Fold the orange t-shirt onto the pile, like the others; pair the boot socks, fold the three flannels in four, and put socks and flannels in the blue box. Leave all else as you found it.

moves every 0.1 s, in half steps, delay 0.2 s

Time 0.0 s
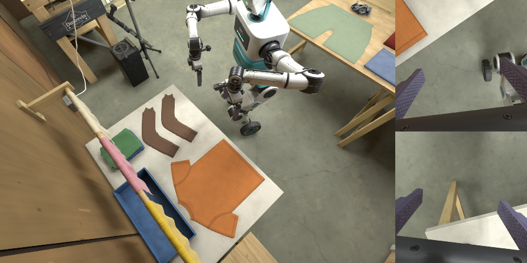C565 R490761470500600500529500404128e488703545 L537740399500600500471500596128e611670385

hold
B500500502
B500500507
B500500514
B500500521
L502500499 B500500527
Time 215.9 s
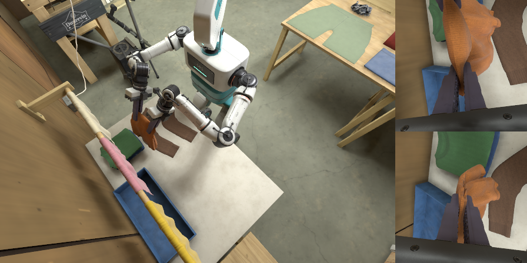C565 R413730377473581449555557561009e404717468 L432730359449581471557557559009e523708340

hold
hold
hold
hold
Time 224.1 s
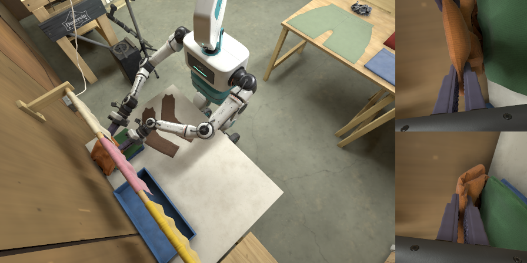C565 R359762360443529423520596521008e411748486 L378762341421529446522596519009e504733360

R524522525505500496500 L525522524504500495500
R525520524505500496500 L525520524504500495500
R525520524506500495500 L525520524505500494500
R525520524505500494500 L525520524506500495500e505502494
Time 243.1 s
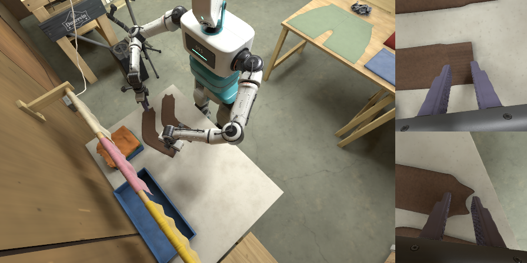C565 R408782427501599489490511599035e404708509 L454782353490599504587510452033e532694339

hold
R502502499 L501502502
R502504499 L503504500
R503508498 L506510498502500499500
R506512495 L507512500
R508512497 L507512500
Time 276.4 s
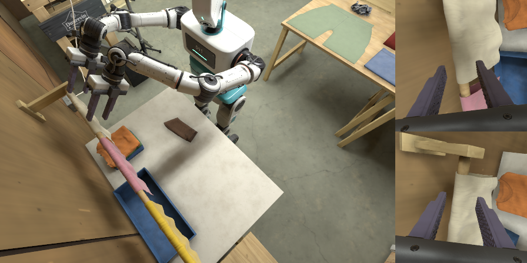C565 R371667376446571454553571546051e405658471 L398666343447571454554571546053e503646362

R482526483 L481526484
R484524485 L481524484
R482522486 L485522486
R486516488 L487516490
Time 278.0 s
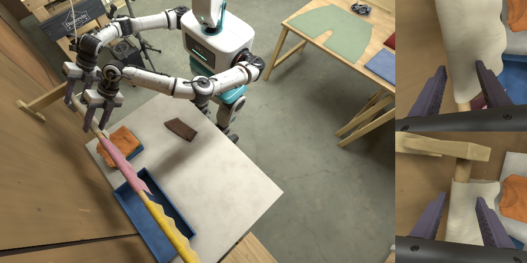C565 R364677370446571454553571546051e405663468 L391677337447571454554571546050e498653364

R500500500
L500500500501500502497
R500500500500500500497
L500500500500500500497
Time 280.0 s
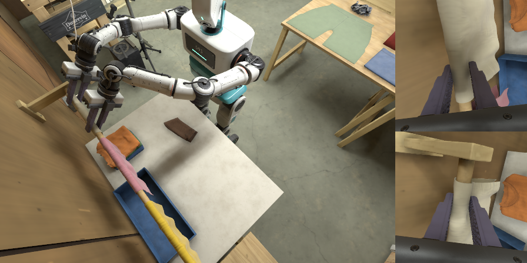C565 R363676369447571454554571546028e405663467 L391676337446570453553572545027e499653364

R512498509502500499497 L511500512
R513496510 L511498512502500499497
R513496510502500499497 L512498513
R510498507 L510498513500502497497
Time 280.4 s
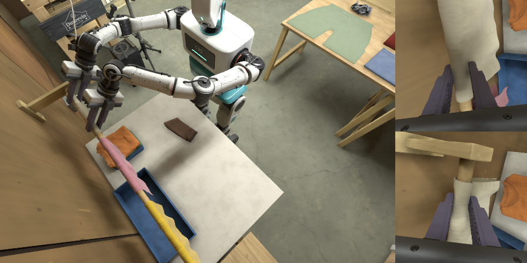C565 R364675369446570454553571546027e405662468 L392675337446570453553571546026e499651364

R509500506502500499497 L507500510502502496497
R505500504502500499497 L503502508503500498497
R504500502502500499497 L502502506502500499497
R504500502502500499497 L502500506502500499497
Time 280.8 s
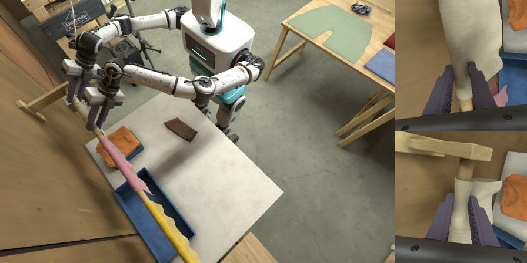C565 R364674370446570453553571546025e405662468 L392674338446570453553571545025e500651363

R504500502502500499497 L502502506502500499497
R504500502502500499497 L502502506502502499497
hold
hold
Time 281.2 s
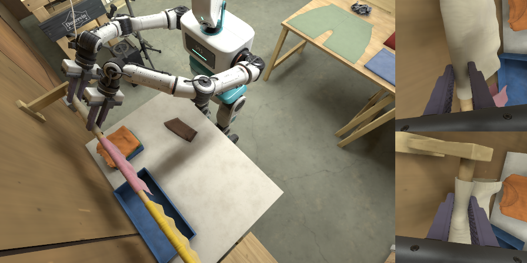C565 R364674370446571454553571546024e405662468 L392674338446570453553571546024e500651364

hold
hold
hold
hold
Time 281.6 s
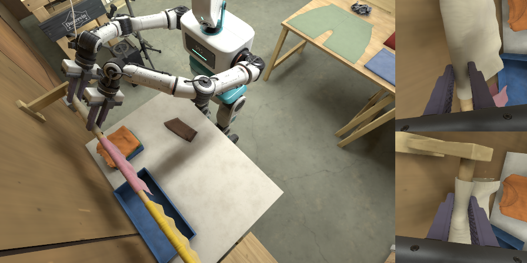C565 R364674370446571454553571546024e405662467 L392674338446570454553571546024e500651364

hold
hold
hold
hold
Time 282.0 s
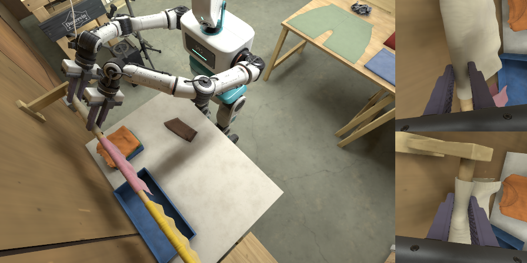C565 R364674370446571454553571546024e405662467 L392674338446570454553571546024e500651364

hold
R506498505 L504498509
R509496508 L506496511500500497500
R512494509 L507496512
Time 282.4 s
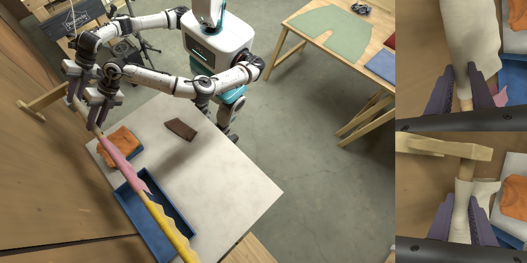C565 R364674370446571454553571546024e405662467 L392674338446570454553571546024e500651364

R512492509 L507494512
R510494507 L507494512
R508496507502500499497 L507496512
R508496507 L507496510
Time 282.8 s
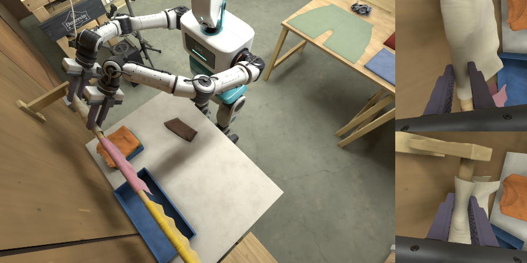C565 R365673371446570454553571546024e405661468 L393673338447571453554571546024e500650364

R510496507 L507496510
R510494507 L508494511
L508494511
R508496507502500499497 L507496510
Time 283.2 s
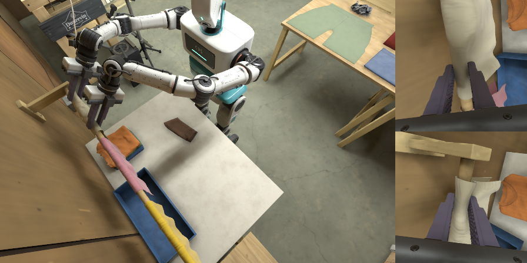C565 R366672371446571454553571546024e405661468 L393673339447571453554571546024e500650364

R506498505502500499497 L505500506502500499497
R502500503500500497497 L502500503502500499497
R501500502500500497497 L501500502
R501500502500500500497 L504498502502500499497
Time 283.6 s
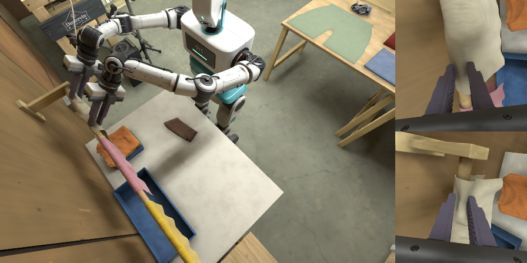C565 R367671372446571454554571546019e405660468 L394671340447571454554571546022e500649364

R501498502500500500497 L504498502500500500497
R500498503500500500497 L501498502500500500497
R501498502500500500497 L501498502
R501498502500500500497 L501498502500500500497
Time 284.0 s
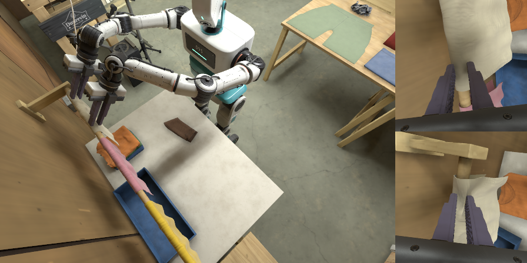C565 R367671373447571454554570546013e405660469 L395671341447571454554570546021e501649363

R501498502500500500497 L500498500500500500497
hold
R500500500500500500497 L500500500500500500497
hold
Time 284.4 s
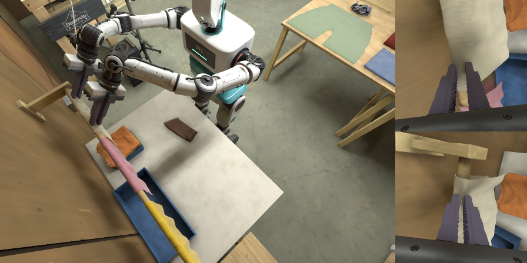C565 R368671373447571454554570546008e405660469 L395671341447571454554570546015e501649364

R499500498 L500502500500500500497
hold
R500500500500500500497 L500500500500500500497
hold
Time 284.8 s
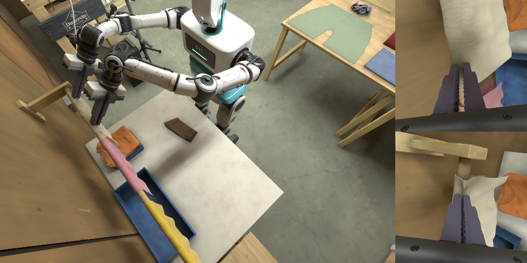C565 R368670373447571454554570546002e405660469 L395671341447571454554570546008e501649364

hold
R500500500500500500528 L502500499500500500530
R500500500498500501540 L502500499500500503540
R501500502498500501540 L502498499500500503540
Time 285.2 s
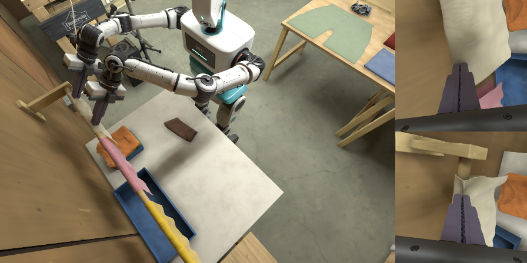C565 R368670373447571454554570546002e405660469 L395671341447571454554570546000e501649364

R501500502500500500540 L502498499500500500540
R498500501500500500532
hold
R500500500
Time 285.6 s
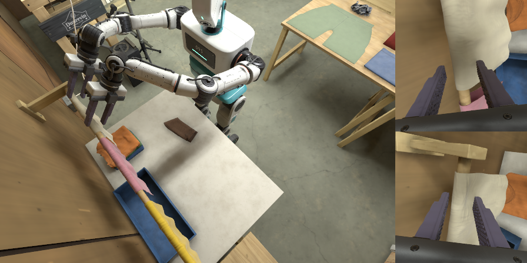C565 R368670373446571454554571546041e404660469 L396670341446571454553571546052e502649363

hold
hold
hold
hold
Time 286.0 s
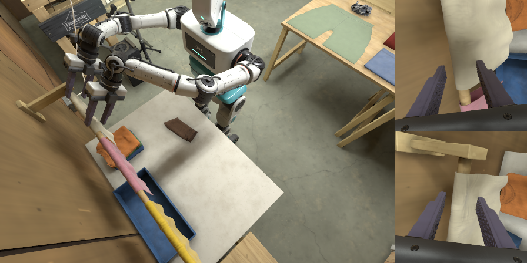C565 R368670373446570454553571546052e404660470 L396670341446571454553571546052e502649363

hold
hold
hold
hold
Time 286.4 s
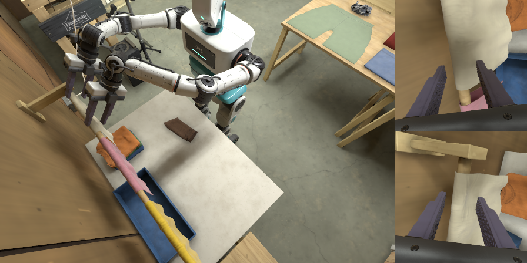C565 R368670373446570454553571546052e404660470 L396670341446571454553571546052e502649363

hold
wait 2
R496508498500500500497 L496508498500500500496
R492516493 L492516493
R488518491 L488518491
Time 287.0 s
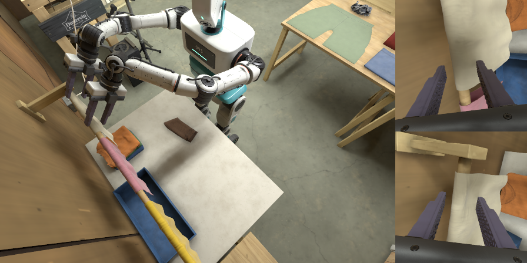C565 R368670373446570454553571546052e404660469 L396670341446571454553571546052e502649363

R490514490 L488514491
R494508495 L494508495500500500497
R499504498500500500497
L500500500500500500497
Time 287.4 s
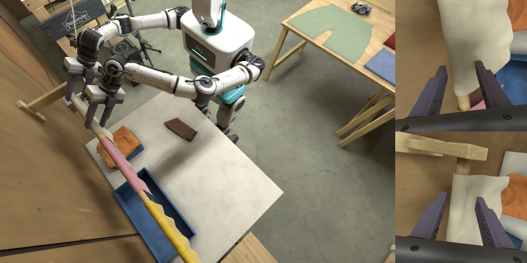C565 R366674371446571454554571546049e404662469 L393674339446571454554571546048e500651363

R500500500500500500497
L500500500500500500497
R500500500500500500497
L500500500500500500497
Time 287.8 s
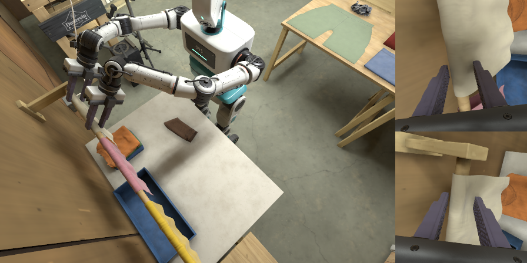C565 R366674371446571454554571546043e404662469 L393674339447571454554571546042e500651363

R500500500500500500497
L500500500500500500497
R500500500500500500497
L500500500500500500497
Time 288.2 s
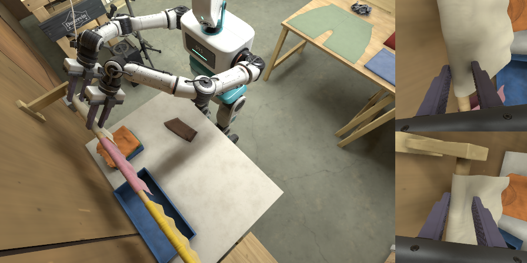C565 R366674371446571454554571546037e404662469 L393674339447571454554571546036e500651363

R500500500500500500497
L501502502500500500497
R501502502502500499497
L501506502502500499497
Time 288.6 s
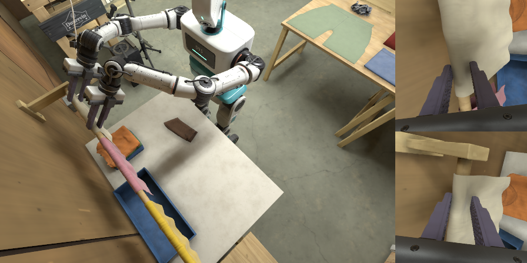C565 R365674371446570453553571546032e404662469 L393674339446571454553571546030e500651363

R501504502502500499497 L499508498
R500506500 L498514497502500499497
R500508500502500499497 L495516496
R499510498 L494520495500500497497
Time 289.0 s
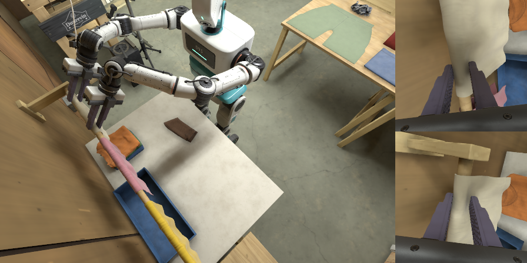C565 R365674371446570453553571546029e404662468 L393674338446570454553571546027e500651363

R499514498502500499497 L492522493
R499514498 L492522496502500496497
R499516498503500498497 L491524494
R498516497 L488528491503500498497
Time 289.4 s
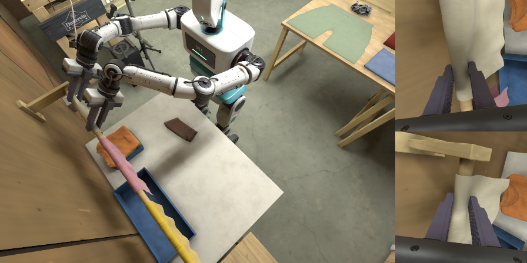C565 R365674370446570453553572545026e404662468 L391675337446570453553572545025e499652364

R498518497503500498497 L488528491
R495520496503500498497 L488528491
R495520496502500496497 L490526493
R496520498504500495497 L492524493
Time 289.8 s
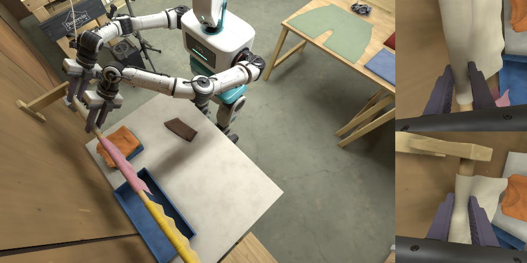C565 R365674370445569453552572545025e405663468 L390677336446570453553572546025e498653365

R496520498505500496497 L494522495
hold
R496520498503502498497 L495520496500500497500
hold
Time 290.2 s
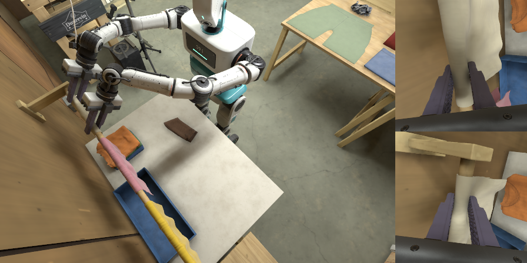C565 R364674370446569453552572545024e405663468 L389678335446570454553572546025e497654366

hold
hold
hold
hold
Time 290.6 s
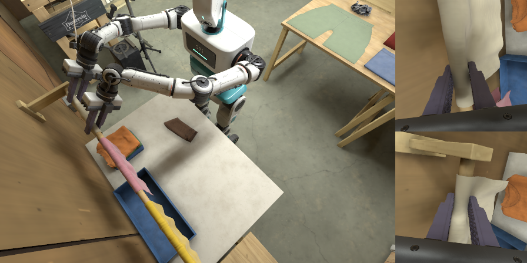C565 R364674370445569453552572545024e405663468 L389678335446570453553572546025e497654366

hold
hold
hold
hold
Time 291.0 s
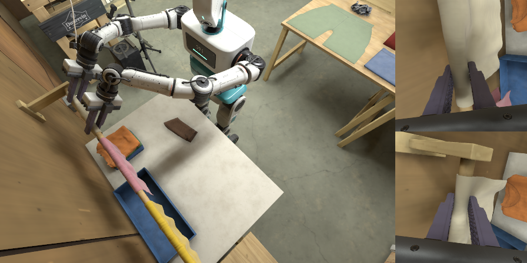C565 R364674370445569453552572545024e405663468 L389678335446570453553572546025e497654366

hold
R499514498504500495526 L496512498503500498525
R499510498504500495530 L498506501503500498529
R496508498 L502498503
R495508496502500499500 L504492505
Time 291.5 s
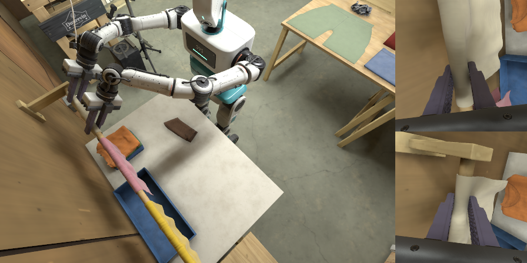C565 R364674370445569453552572545024e405663468 L389678335446570453553572546025e497654366

R496502495 L508484507
L510486510
R499502498 L506492505
R497502500
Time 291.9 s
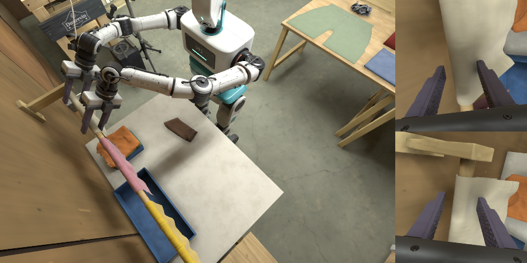C565 R363675369446571454553571546054e405662467 L390677336447571454553571547054e497653366

hold
hold
hold
hold
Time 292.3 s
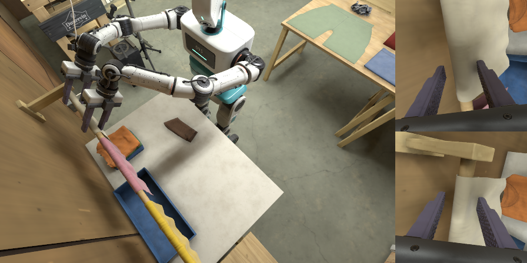C565 R363675369446571454553571546054e405663467 L391675337446571454553571547054e498652365

hold
hold
hold
hold
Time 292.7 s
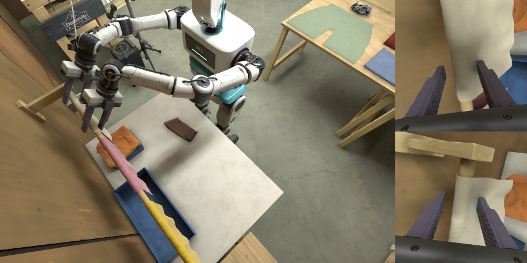C565 R363675369446571454553571546054e405663467 L391675337446571454553571547054e498652365

hold
hold
hold
hold
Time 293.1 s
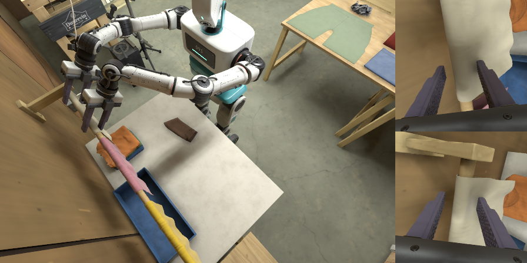C565 R363675369446571454553571546054e405663467 L391675337446571454553571547054e498652365

hold
hold
hold
hold
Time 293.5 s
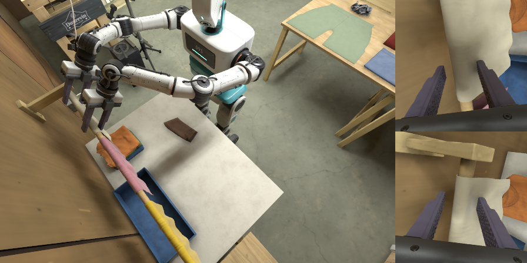C565 R363675369446571454553571546054e405663467 L391675337446571454553571547054e498652365

hold
hold
hold
hold
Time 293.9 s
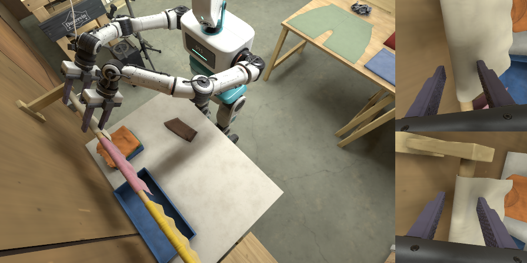C565 R363675369446571454553571546054e405663467 L391675337446571454553571547054e498652365

hold
hold
hold
hold
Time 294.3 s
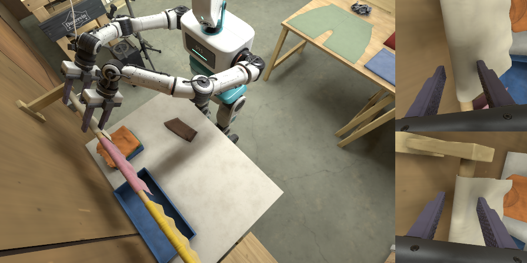C565 R363675369446571454553571546054e405663467 L391675337446571454553571547054e498652365

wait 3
L506496505500500500497
L512494509
L513494510
L510498510
